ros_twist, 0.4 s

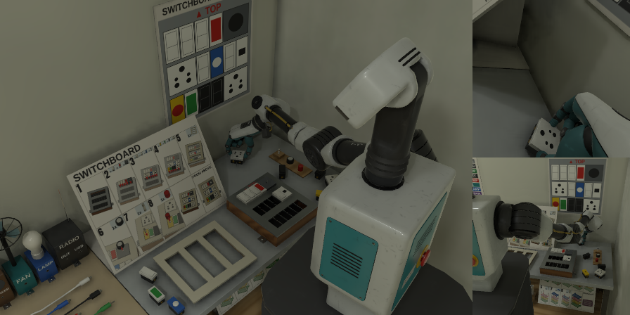R 634 -392 32, 9 5 -99, 85 52 10, 23, tips 15 20 124, 14 73 125, 7 44 72, -10 40 64, -21 39 58. Base. Camera -187 604 1051, 50 -60 -63, -77 -64 0

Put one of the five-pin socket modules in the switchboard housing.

twist: {linear: {x: 0.001, y: 0.000, z: 0.007}, angular: {x: 0.00, y: 0.00, z: 0.00}}
gripper: {position: 0.008}
thumb: {thumb_x: -0.003, thumb_y: 0.002, thumb_z: 0.001}
index: {index_x: 0.000, index_y: -0.004, index_z: 0.000}
middle: {middle_x: 0.000, middle_y: 0.000, middle_z: -0.012}
ring: {ring_x: 0.000, ring_y: 0.000, ring_z: -0.008}
little: {little_x: 0.001, little_y: 0.001, little_z: -0.004}
cmd_vel: {linear: {x: 0.000, y: 0.000}, angular: {z: 0.000}}
